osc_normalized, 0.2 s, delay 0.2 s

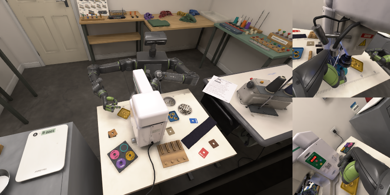R 584 -286 855, 34 92 -18, 94 -35 0, 0, tips 21 44 80, 17 48 125, 6 44 74, -10 40 66, -22 39 60. L 510 -147 823, 16 -76 -63, -98 -19 -2, 9, tips 17 -29 106, 18 -62 108, 6 -43 70, -10 -41 63, -21 -39 57. Base. Camera 1119 -191 1515, -67 10 -73, 10 99 4

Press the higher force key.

[0.000, 0.000, 0.000, 0.000, 0.000, 0.000, 1.00, 0.000, 0.000, 0.000, 0.000, 0.000, 0.000, 0.000, 0.000, 0.000, 0.000, 0.000, 0.000, 0.000, 0.000, 0.000, 0.000, 0.000, 0.000, 0.000, 0.000, 0.000, 0.70, 0.005, -0.007, -0.003, 0.002, -0.006, -0.003, 0.000, 0.000, 0.009, 0.001, 0.001, 0.010, -0.002, 0.000, 0.006, 0.000, 0.000, 0.000]
